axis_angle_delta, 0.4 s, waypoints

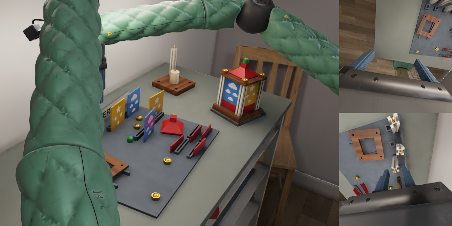R 918 101 164, 0 0 -100, 99 11 0, 35. L 687 363 340, 0 0 -100, 0 -100 0, 110. Base. Camera 216 852 709, 42 -77 -48, -85 -52 8

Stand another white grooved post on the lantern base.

right position: 0.0 0.0 -2.8; rotation: -0.06 0.10 0.99 0.5
left position: 0.1 0.0 0.0; rotation: 0.98 0.19 -0.10 0.1
base: 0.0 0.0 0.0
